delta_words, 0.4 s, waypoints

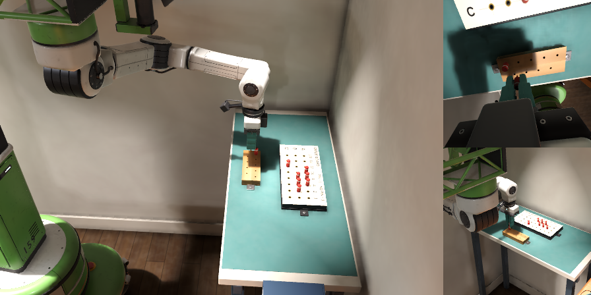R 88 873 1094, 0 100 0, -8 0 -100, 11. Base. Camera 1778, -1 63 78, 100 1 0

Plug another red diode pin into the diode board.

R right 89 up 9 near 78 close 11
